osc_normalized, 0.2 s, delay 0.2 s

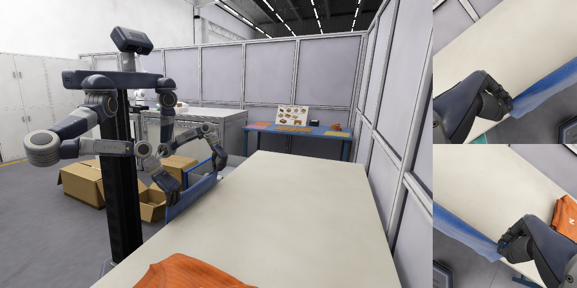R 412 -189 891, -13 14 -98, 99 10 -11, 0, tips 16 37 125, 21 52 126, 3 52 124, -12 47 122, -28 49 109. L 409 206 892, -13 -14 -98, -99 8 12, 0, tips 16 -34 124, 21 -49 125, 4 -51 124, -13 -47 122, -28 -49 109. Base. Camera 956 -849 1346, -45 86 -25, 89 46 1

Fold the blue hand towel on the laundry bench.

[0.162, -0.006, -0.041, -0.013, 0.126, 0.001, 1.00, 0.000, 0.000, 0.000, 0.000, 0.000, 0.000, 0.000, 0.000, 0.000, 0.000, 0.000, 0.000, 0.000, 0.000, 0.000, 0.163, -0.005, -0.046, -0.011, 0.126, -0.001, 1.00, 0.000, 0.000, 0.000, 0.000, 0.000, 0.000, 0.000, 0.000, 0.000, 0.000, 0.000, 0.000, 0.000, 0.000, 0.000, 0.000, 0.000, 0.000]
